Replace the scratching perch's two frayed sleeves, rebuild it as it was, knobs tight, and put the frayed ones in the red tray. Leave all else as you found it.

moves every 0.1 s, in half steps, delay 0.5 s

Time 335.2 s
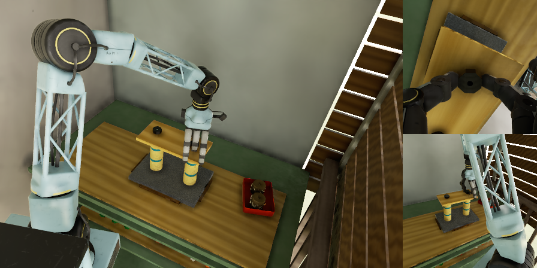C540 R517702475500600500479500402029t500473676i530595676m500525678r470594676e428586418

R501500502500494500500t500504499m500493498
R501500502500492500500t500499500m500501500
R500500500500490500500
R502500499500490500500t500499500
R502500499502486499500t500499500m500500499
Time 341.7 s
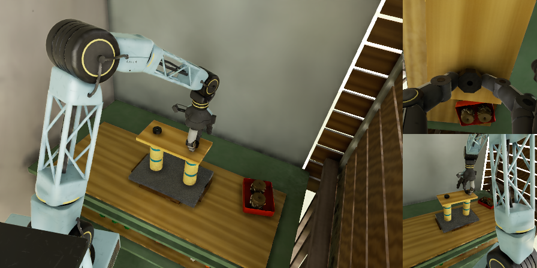C540 R517701475500600501547499588029t500473676i530598675m500525678r470598675e445579401

R500500500498592501500
R500498500500594500500
R500498500500594500500
R500498500500594500500
R500500500498594501500e477508525
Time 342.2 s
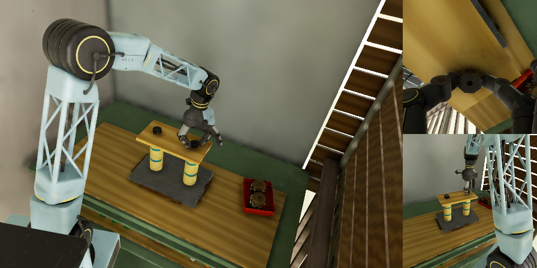C540 R517701475500600500597500525029t500473676i530597676m500525678r470597676e442580404

R500498500498596501500
R500498500500596500500
R500500500500596500500
R500498500500596500500
R501500502498598501500
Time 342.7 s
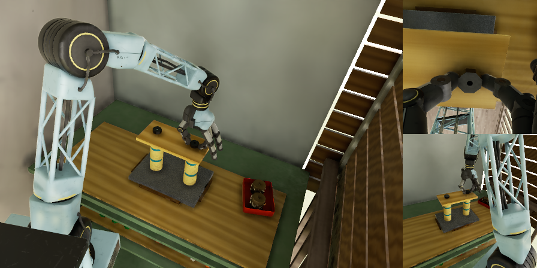C540 R517702475500600500584500446029t500473676i530597676m500525678r470597676e437581409

R500500500500598500500
R500498500500600500500
R500498500500582500500
R501500502500546500500
R501498502500514500500
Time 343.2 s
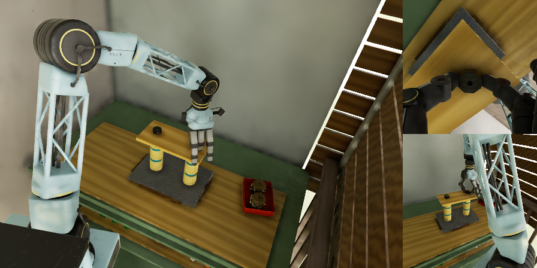C540 R517702475500600500514500401029t500473676i530597676m500525678r470597676e431584415

hold
hold
R500498500500496500500t500508498m500487496
R500500500500494500500t500501500m500499500
R500498500500492500500t500499500m500501500
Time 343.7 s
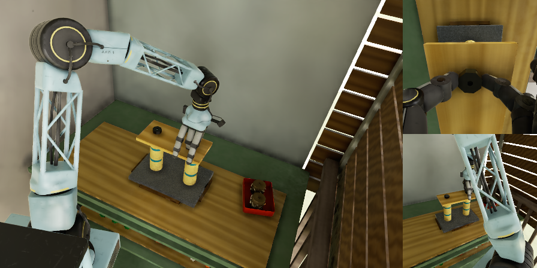C540 R517702475500600500452500412029t500473676i530597676m500525678r470597676e426587420

R500500500500492500500
R500500500500492500500t500499500
R500500500500486500500t500499500m500500499
R500500500502454499500t500495500m500504500
R502500499502422499500t500490499i500514492m500508499r500513492
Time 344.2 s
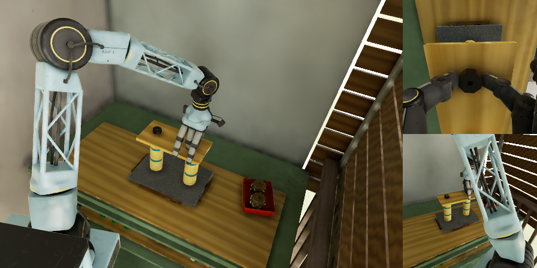C540 R517702475500600500454500411031t500472676i530597676m500527679r470597676e426587420

R502498499500404500500t500491500i500520488m500510500r500520488
R500498500500402500500t500495500i500520487m500506500r500522486
R498500501500402500500i500513491m500502500r500515489
R499500498500404500500i500509493m500499500r500508493
R499500498500404500500i500506495r500505496
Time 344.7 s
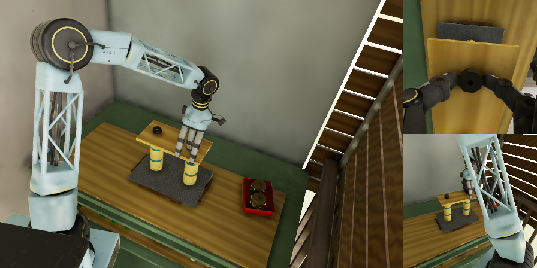C540 R517702476500600500476500403038t500469676i530597676m500530678r470597676e429585417

R500500500501406502500i500504496
R500498500501406502500r500505496
R500500500500408500500
R499500498502408499500i500504496
R499500498503408500500i500503497r500501499
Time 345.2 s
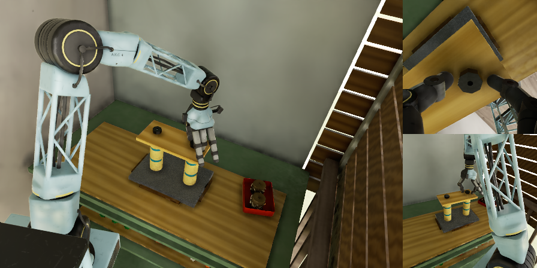C540 R517702475500600500558499419051t500463676i530621660m500537678r470620662e436582410

R502498499501408502500
R501500502500408500500
R498500501500408500500i500503497
R499498498500408500500
R502498499500408500500i500503497
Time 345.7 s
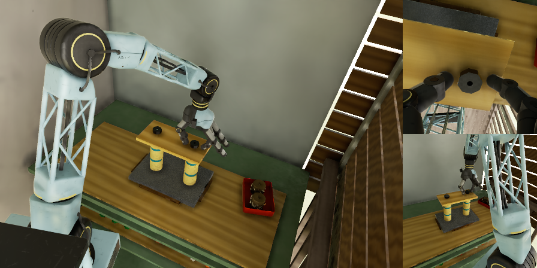C540 R517701475500600500599500488050t500463676i530621660m500536678r470623659e441580405

R500500500500408500500i500503497
R498500501500408500500i500503497
R500500500500408500500i500507494
R502500499501408502500
R500500500501408502500i500508493
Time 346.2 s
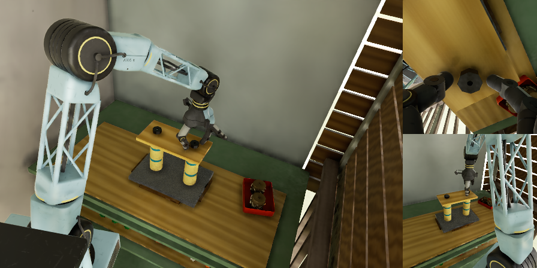C540 R517701475500600500576500565050t500463676i530619662m500536678r470623659e445580402

R500500500500408500500i500503497
R500498500502406499500
R500500500500408500500
R500500497500408500500e506500495
R500500500500408500500
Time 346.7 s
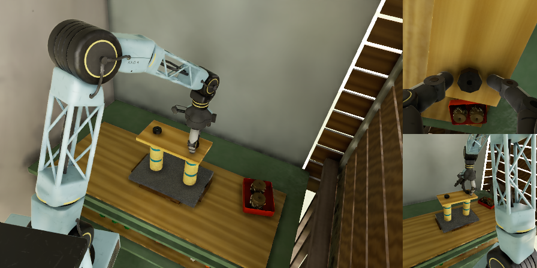C540 R517701475500600500505500600050t500463676i530623658m500536678r470623659e448579399

R498498501501408502500
R500498500500408500500
R500500500500410500500
R500500500500410500500
R500500500500412500500
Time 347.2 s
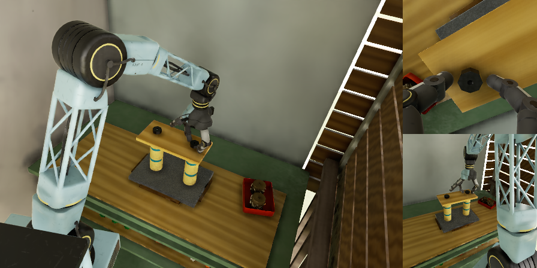C540 R517701475500600500430500571050t500463676i530625657m500536678r470623659e450579397

R502500499501412502500
R500500500501436502500t500504500m500496500
Rt500507500m500492500
R498500501500498500500t500510500m500490500
R500500500500508500500t500512500m500489500
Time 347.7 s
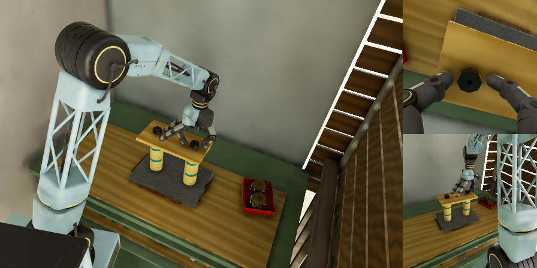C540 R517701475500600500400500499050t500463676i530625657m500536678r470623659e453579395

R500500500500510500500t500512500m500488500
R500500500500508500500t500503499i500499501m500494498r500501499
R499500498499528498500t500506497i500493506m500486494r500498502
R499502498499558498500t500512495m500478491r500494505
R500500500500582500500t500513495i500492506r500491507
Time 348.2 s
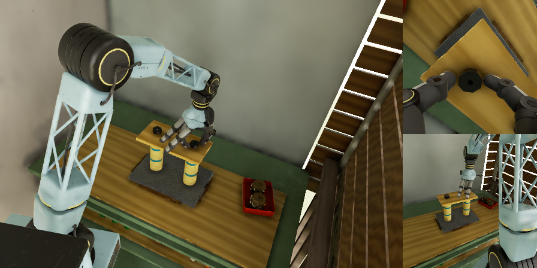C540 R517701475500600500407500464035t500470676i530625657m500528678r470623659e454579394

R500498500500590500500t500515495i500492506m500478492r500491507
R500498500500592500500i500492506r500494505
R500498500500592500500i500492505r500497502
R500498500500594500500i500492505
R500498500500594500500i500492505r500498501
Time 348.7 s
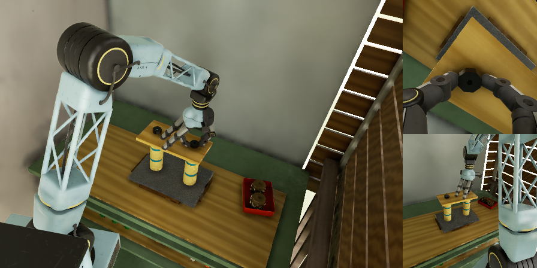C540 R517701475500600500400500493029t500472676i530619662m500525678r470618663e453579395

R500498500500592500500i500492505r500497502
R500498500500592500500i500492505r500497502
R500498500498592501500i500493503r500497502
R500498500498594501500
R500500500499594498500e481502515
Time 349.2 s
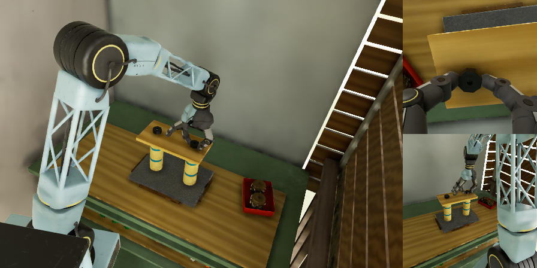C540 R517701475500600500427500568029t500473676i530607670m500525678r470609670e450579397

R500498500499592498500i500498501
R500498500500592500500
R500500500500592500500
R500498500500592500500
R500498500498592501500
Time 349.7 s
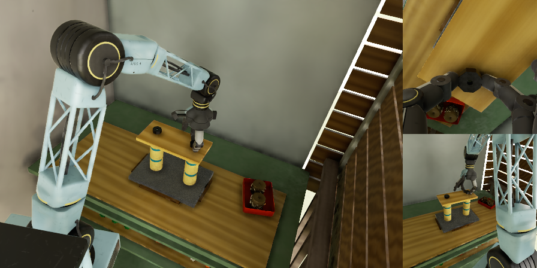C540 R517701475500600500501500600029t500473676i530597675m500525678r470605672e447579400

R500500500498594501500
R500500500500594500500
R500498500500592500500
R500498500500592500500
R501500502498592501500
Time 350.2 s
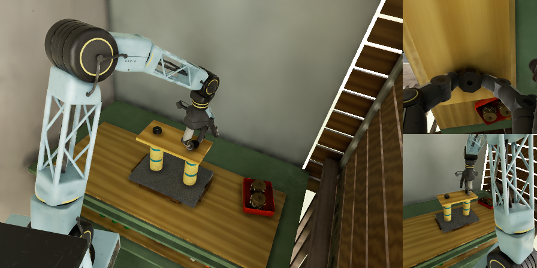C540 R517701475500600500573500568029t500472676i530595676m500525678r470605672e444580403

R500498500500592500500
R501500502500594500500
R500498500500596500500e475508524
R501498502498596501500
R501500502498596501500
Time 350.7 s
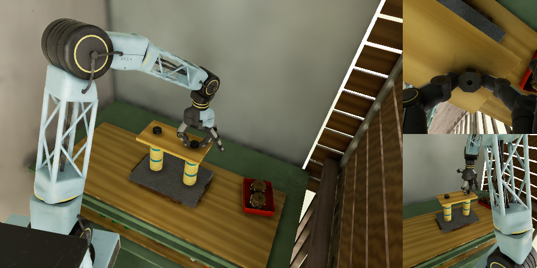C540 R517702475500600500600500493029t500473676i530595676m500525678r470605672e440581406

R501500502500596500500
R501498502500596500500
R501498502500598500500
R501500502498598501500
R501498502500600500500
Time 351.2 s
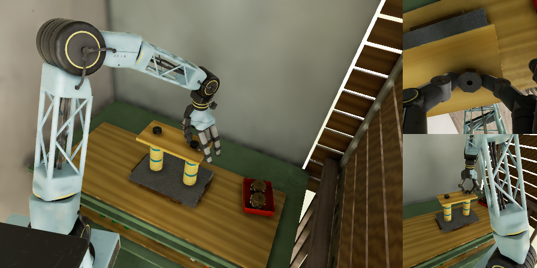C540 R517702475500600500561500421029t500472676i530595676m500525678r470605672e435582411

R501500502500582500500
R500498500500546500500
hold
hold
R500498500500496500500t500511496m500482494
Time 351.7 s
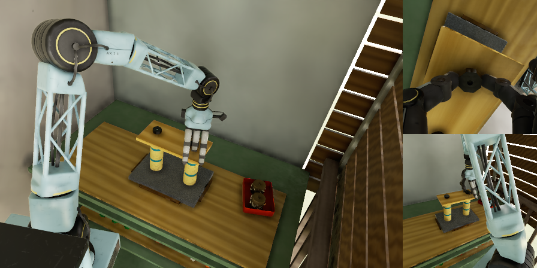C540 R517702475500600500480500402029t500473676i530595676m500525678r470605672e428586418

R500498500500494500500t500504499m500493498
R500498500500492500500t500499500m500500501
R500500500500492500500m500501500
R500500500500492500500t500499500
R502500499500486500500m500500499
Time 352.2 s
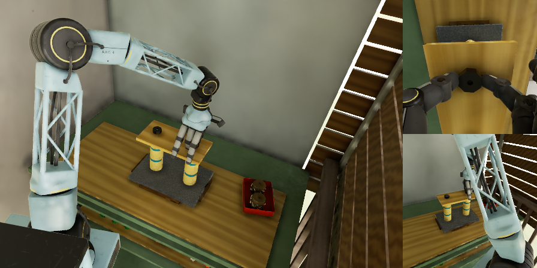C540 R517702475500600500452500412029t500473676i530595676m500525678r470605672e426587420

R502500499502456499500t500498500m500502500
R502500499502422499500t500493500i500508496m500506500r500506496
R500500500500404500500t500489500i500517491m500509500r500511493
R500498500500402500500t500492500i500517490r500510493
R498500501500402500500t500496500i500516489m500503500r500509493
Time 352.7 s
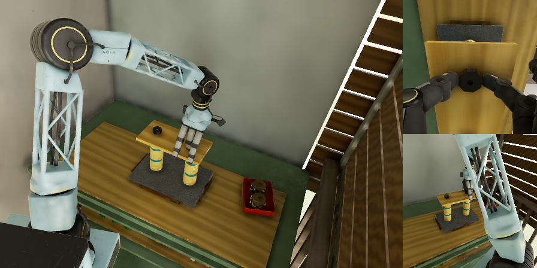C540 R517701475500600500458500409033t500471676i530595676m500528678r470605672e427586419

R499498498502402499500i500514489
R500500500500404500500i500511491
R500500500500406500500i500507494r500505496
R500500500500408500500i500504497r500505496
R499500498501408502500r500505496
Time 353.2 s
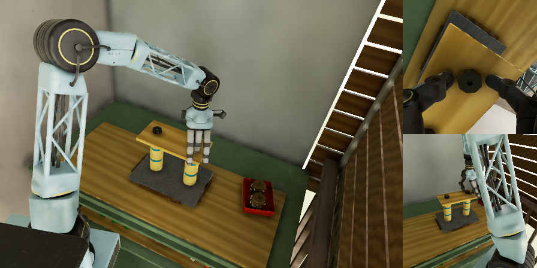C540 R517702476500600500528500404051t500462676i530611668m500536678r470614666e434583412

R499498498501408502500r500505496
R500498500501408502500r500505496
R500500500502408499500r500505496
R500500500502408499500r500504496
R500500500500408500500r500503497
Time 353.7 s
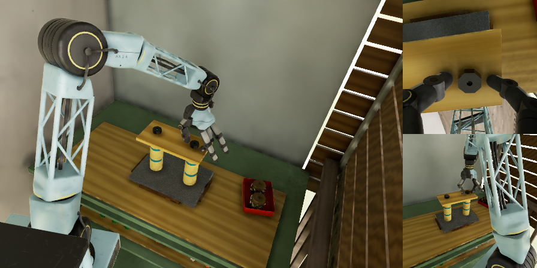C540 R517702475500600500590499457051t500462676i530624657m500536678r470617664e439581407

R500498500500408500500
R500500500500408500500
R499500498500408500500
R500500500500408500500
R500500500500408500500
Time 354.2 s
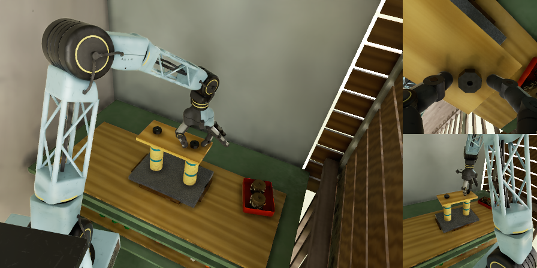C540 R517701475500600500593499537051t500462676i530625657m500536678r470623659e443580403

R500498500501408502500
R500498500501408502500
R502500499500406500500
R500500500500406500500
R500500500500408500500
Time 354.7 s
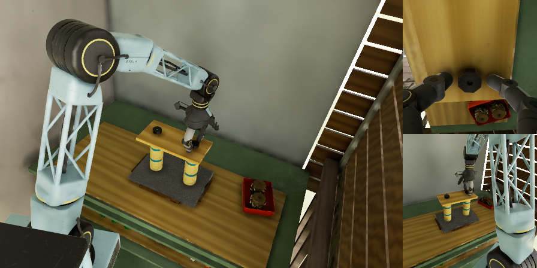C540 R517701475501600500537500593051t500462676i530625657m500536678r470624657e447579400

R500498500500408500500
R502500499500408500500
R500500500500408500500
R500500500500410500500
R500500500501410502500
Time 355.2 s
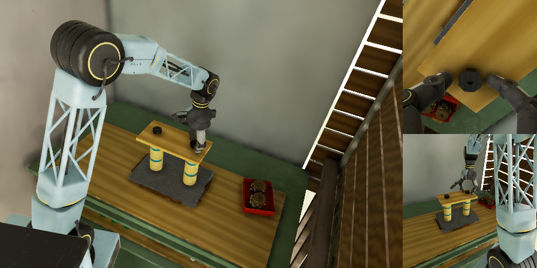C540 R517701475500600500456500590051t500462676i530625657m500536678r470624657e450579398

R500500500501412502500
R500500500500412500500
R500498500502412499500t500501500m500499500e502498496
R499498498502434499500t500504500m500496500
R500500500500472500500t500508500m500492500
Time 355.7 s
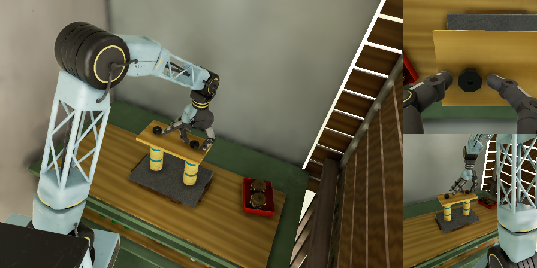C540 R517701475500600500405500530051t500462676i530625657m500536678r470624657e453579395

R500502500500500500500t500510500m500490500
R500500500500508500500t500512500m500489500
R500500500500508500500t500512500m500489500
R500498500500508500500t500506498i500498502m500490497r500498502
R500500500500528500500t500515493i500493506m500475489r500493506
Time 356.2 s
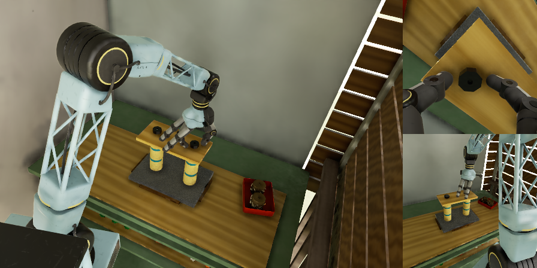C540 R517701475500600500407500463047t500463676i530625657m500534678r470624657e454579394

R499500498500558500500t500523489i500493506m500462480
R500500500500582500500t500525489i500492506m500462480r500492506
R500498500500590500500t500527489i500492506m500460480r500492506
R500498500500590500500i500492506r500492506
R500498500500590500500i500492505m500461481r500492505
